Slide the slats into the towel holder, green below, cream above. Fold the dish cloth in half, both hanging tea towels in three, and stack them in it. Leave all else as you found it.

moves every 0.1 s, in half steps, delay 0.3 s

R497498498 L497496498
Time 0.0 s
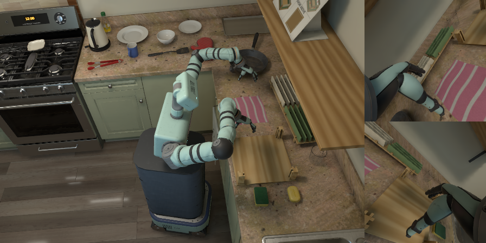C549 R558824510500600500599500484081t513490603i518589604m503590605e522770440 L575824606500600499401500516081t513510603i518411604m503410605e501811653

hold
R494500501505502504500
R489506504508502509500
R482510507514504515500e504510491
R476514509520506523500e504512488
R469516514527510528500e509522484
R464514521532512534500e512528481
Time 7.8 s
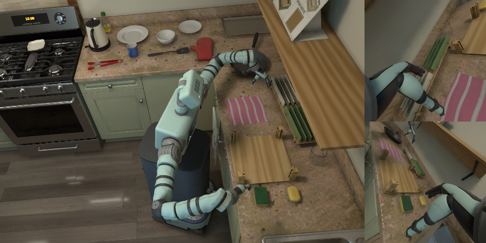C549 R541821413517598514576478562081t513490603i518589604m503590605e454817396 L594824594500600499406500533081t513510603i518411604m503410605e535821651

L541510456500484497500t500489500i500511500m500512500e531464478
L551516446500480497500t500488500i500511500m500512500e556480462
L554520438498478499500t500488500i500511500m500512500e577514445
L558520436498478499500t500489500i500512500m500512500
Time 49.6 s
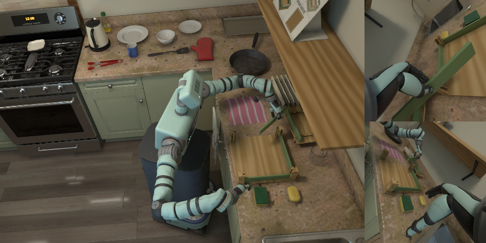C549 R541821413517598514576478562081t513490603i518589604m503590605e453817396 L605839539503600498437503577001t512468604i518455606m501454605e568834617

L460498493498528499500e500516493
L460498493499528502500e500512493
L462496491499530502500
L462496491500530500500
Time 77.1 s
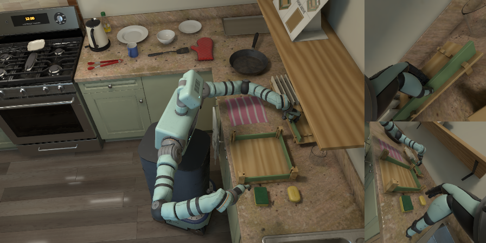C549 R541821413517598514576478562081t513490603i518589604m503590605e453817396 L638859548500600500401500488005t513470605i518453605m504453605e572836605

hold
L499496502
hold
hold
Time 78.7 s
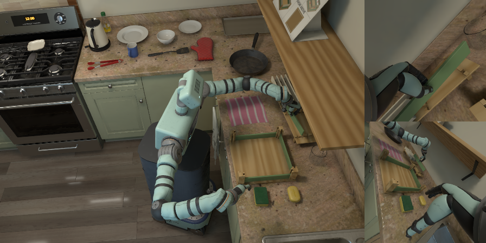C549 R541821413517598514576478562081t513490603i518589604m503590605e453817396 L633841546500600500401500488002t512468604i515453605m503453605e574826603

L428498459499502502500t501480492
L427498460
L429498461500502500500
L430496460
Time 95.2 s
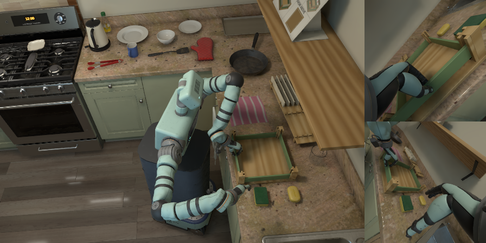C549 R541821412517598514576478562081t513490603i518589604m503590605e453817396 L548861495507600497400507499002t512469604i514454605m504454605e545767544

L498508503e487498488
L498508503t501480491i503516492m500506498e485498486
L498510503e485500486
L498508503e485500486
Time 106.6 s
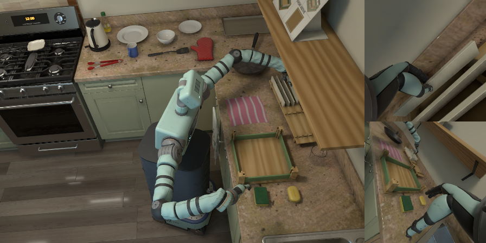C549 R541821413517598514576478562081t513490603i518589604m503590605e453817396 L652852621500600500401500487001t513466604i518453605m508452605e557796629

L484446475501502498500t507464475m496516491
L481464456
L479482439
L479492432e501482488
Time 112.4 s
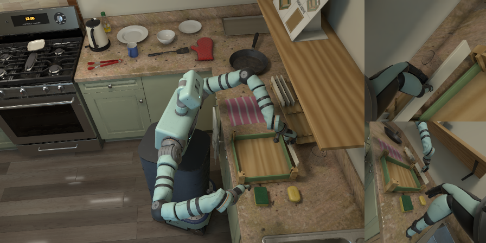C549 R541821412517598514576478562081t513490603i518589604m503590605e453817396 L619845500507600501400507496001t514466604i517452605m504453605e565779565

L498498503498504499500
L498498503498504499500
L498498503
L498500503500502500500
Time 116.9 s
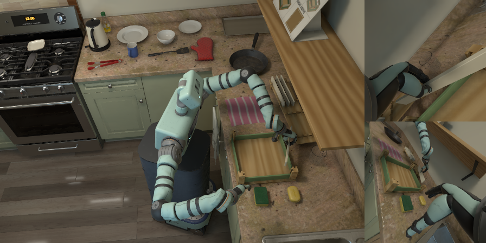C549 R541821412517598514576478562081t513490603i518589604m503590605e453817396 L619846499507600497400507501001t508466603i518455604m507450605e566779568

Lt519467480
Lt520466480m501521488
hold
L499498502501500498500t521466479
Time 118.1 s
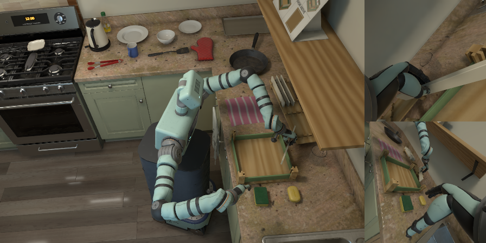C549 R541821412517598514576478562081t513490603i518589604m503590605e453817396 L619846499510599498401510503000t505467603i518457603m502450605e566779567

L500496503500504493500
L500496503502504494500i498524486
L500496503501504496500t509463475i498525485m501513492
L499498502501504496500t498467478i499527483m500505497
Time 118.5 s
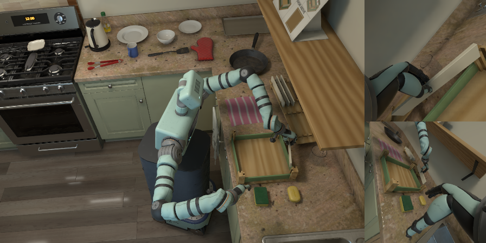C549 R541821412517598514576478562081t513490603i518589604m503590605e453817396 L619846499513599498401513506002t510467604i518454604m503452604e565778568

L499496502499502494500t488475483i499522487m500499503
L499496502499502494500t486486492i499512493
L500496503501504496500t490496499i499504499
L500498503501504496500t490496499i499506497m500502499
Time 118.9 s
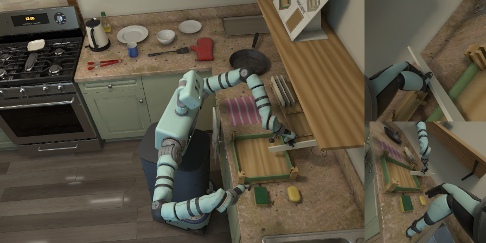C549 R541821412517598514576478562081t513490603i518589604m503590605e453817396 L620846499518598499402518509000t533444590i517469597m504466597e565778568

Lt490494498
Lt490493496i499509494
hold
Lt490493495
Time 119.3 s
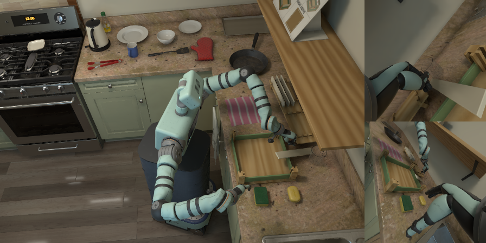C549 R541821412517598514576478562081t513490603i518589604m503590605e453817396 L620846499521598499403521511000t528440590i517469598m504465599e565778568

Lt493497498i499507496m500499501
L500498503500502500500t492505503i500499501m500493504
L500498503499506502500t490529512i500478508m499480507
L502496501498510503500t487550513i501463509m499466506
L502496501498512503500t490547511i500461506m499473503
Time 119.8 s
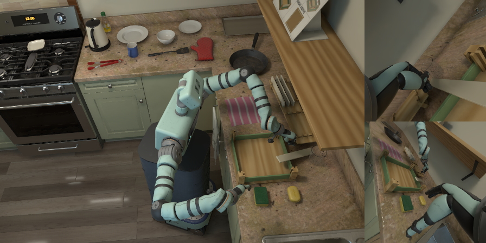C549 R541821412517598514576478562081t513490603i518589604m503590605e453817396 L620846499521598498403521511000t528440590i517469598m504466598e565778568

L503498502496514505500t490536504m500482500
L504500501498518506500t495516500m500491499
L506500499498522506500t496507500i500496499
L507500500497524508500i501499499
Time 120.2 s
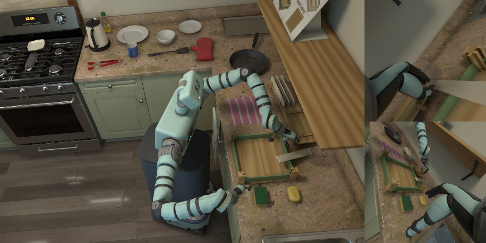C549 R541821412517598514576478562081t513490603i518589604m503590605e453817396 L621846498519598496404519518030t519479603i517437608m503436606e566779570

L508498499497524508500m500499500
L508498499498524509500
L507498498498526509500t499499501i500501500
L507500498498526509500
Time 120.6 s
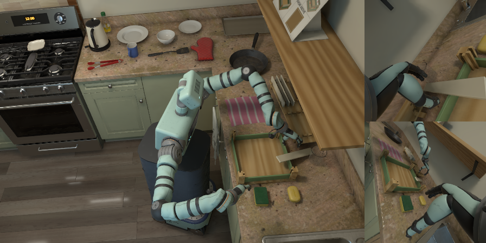C549 R541821412517598514576478562081t513490603i518589604m503590605e453817396 L622847498513599492407515533055t513495604i517427606m503428605e568782575

L507500500498524509500t500499501
L507500500498524509500
L507500498498524509500
L507498498500524510500
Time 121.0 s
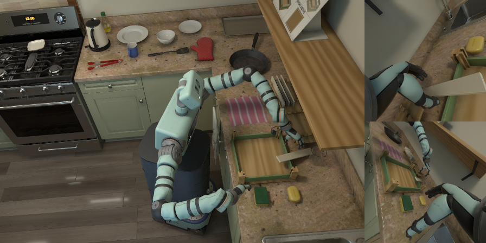C549 R541821412517598514576478562081t513490603i518589604m503590605e453817396 L624847496504599490414509550055t513494604i517427606m503427605e571787579

L507498498501526508500
L507500498501526508500
L507500498501524508500
L507500498502524507500
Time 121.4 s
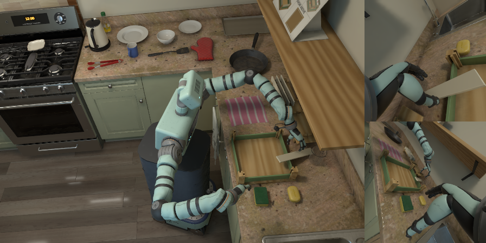C549 R541821413517598514576478562081t513490603i518589604m503590605e453817396 L626848496497599489423504563054t513494605i517427606m503427605e574794580

L507498498502524507500
L507500498502524507500
L505500496502524507500
L505500496504522508500
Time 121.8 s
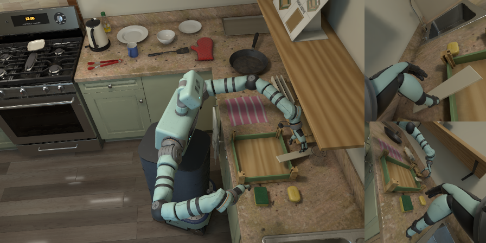C549 R541821412517598514576478562081t513490603i518589604m503590605e453817396 L628848494487599493438498579054t513494605i517427606m503427605e576802576

L504508498504520505500
L498522499504516505500
L493530502503510502500e492532467
L488530503
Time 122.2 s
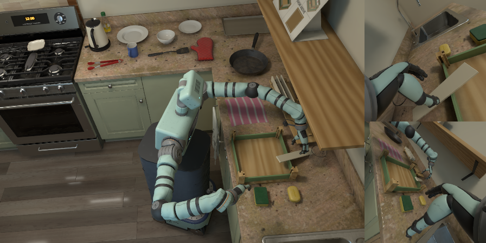C549 R541821412517598514576478562081t513490603i518589604m503590605e453817396 L629848493481598497452493587054t513494605i517428606m503427605e575808565

L490524507
L492518507
L493510502
hold
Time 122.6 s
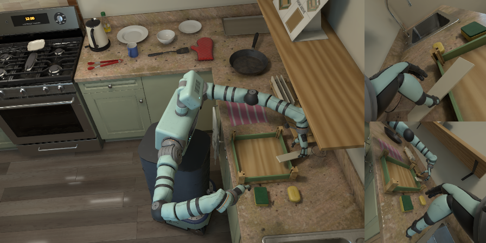C549 R541821412517598514576478562081t513490603i518589604m503590605e453817396 L629855492478597502462490592054t513494605i517428606m503427605e574814560

hold
hold
hold
hold
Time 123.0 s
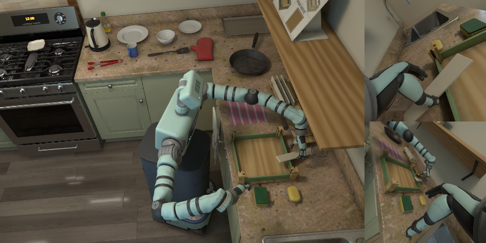C549 R541821412517598514576478562081t513490603i518589604m503590605e453817396 L628858493478598502462490592054t513494605i517428606m503427605e575815561

hold
L495496504
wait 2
L496498505
L495502506
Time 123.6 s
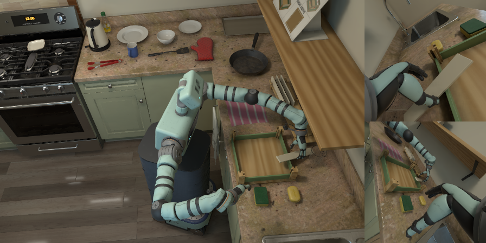C549 R541821412517598514576478562081t513490603i518589604m503590605e453817396 L628858493478598502461490592054t513494605i517428606m503427605e575815562

L494506505
L495506504
L495508504499500502500
L494508505
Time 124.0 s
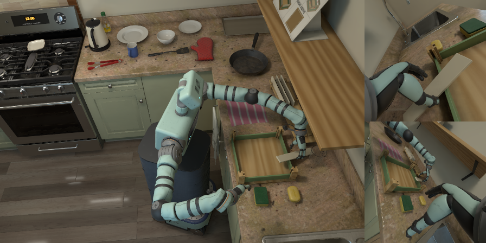C549 R541821412517598514576478562081t513490603i518589604m503590605e453817396 L628859493478598502461490592054t513494605i517428606m503427605e575815562

L494508505
L495508504
L495508504
L495508504
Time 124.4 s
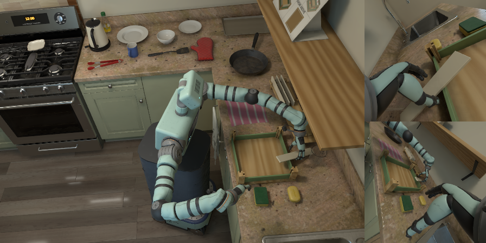C549 R541821412517598514576478562081t513490603i518589604m503590605e453817396 L627861493477597501462490592054t513494605i517428606m503427605e575817564

L496508505
L495508504
L495504504
hold
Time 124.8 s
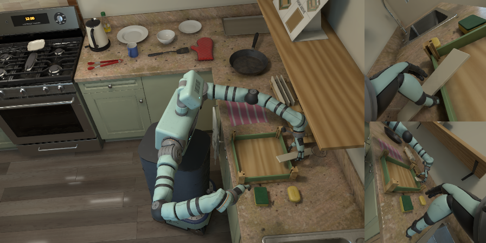C549 R541821412517598514576478562081t513490603i518589604m503590605e453817396 L627863493477597502462490592054t513494605i517428606m503427605e576818564

hold
Lm500502501
Lt500496500i500503500m500505501
Lm500505500
Li500504500m500505500
Lt500496500i500504500m500506500
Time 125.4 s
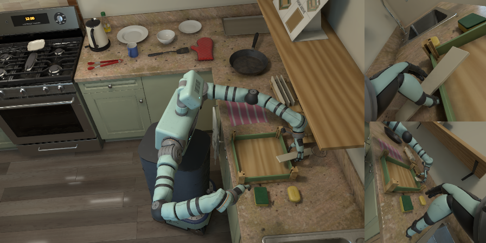C549 R541821412517598514576478562081t513490603i518589604m503590605e453817396 L626865493477597501462490592054t513494605i517428606m503427605e576819565

Lt500496500i500504500m500505500
Lt500496500i500505500m500506500
Lt500496500i500505500m500506500
Lt500501500i500506500m500501500
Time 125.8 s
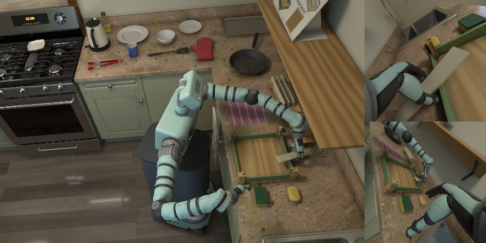C549 R541821412517598514576478562081t513490603i518589604m503590605e453817396 L626865493477597501462490592044t513490605i517432606m503434606e576819565

Li500506500m500500499
Lt500498500i500502500m500503499
Lt500491499i500503499m500504499
Lt501486498i500506498m500505499
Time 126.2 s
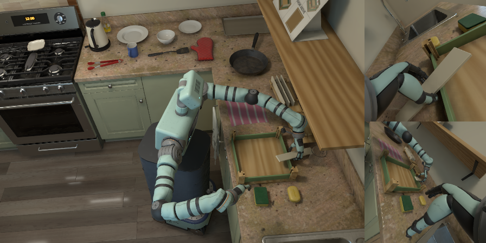C549 R541821412517598514576478562081t513490603i518589604m503590605e453817396 L626865493477597501462490592038t513488605i517438606m503438606e576819565

Lt501484497i500508498m500506498
hold
Li500509498m500507498
hold
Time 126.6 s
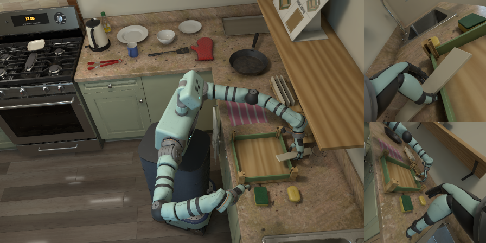C549 R541821412517598514576478562081t513490603i518589604m503590605e453817396 L626865493477597501462490592036t513487605i517439605m503439605e576819565

hold
L495494504
L492490501
L490486500
L487484500
L484480498
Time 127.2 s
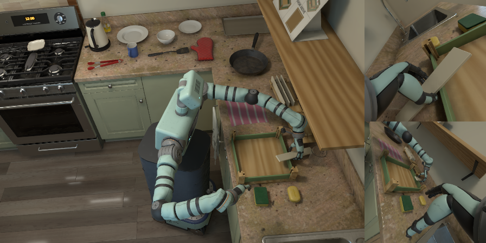C549 R541821412517598514576478562081t513490603i518589604m503590605e453817396 L626865493477597501462490592035t513487604i518440605m503439605e576819565

L482476497
L482472497
L481468496
L479466494
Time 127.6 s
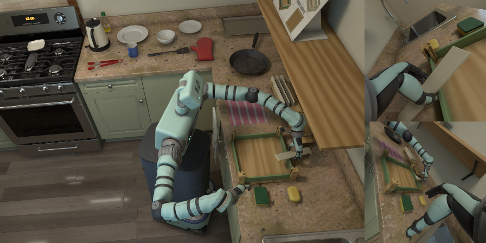C549 R541821412517598514576478562081t513490603i518589604m503590605e453817396 L624862492478597501462490592035t513487604i518440605m503439605e576817567

L481468496
L481466496
L481466496
L482466497
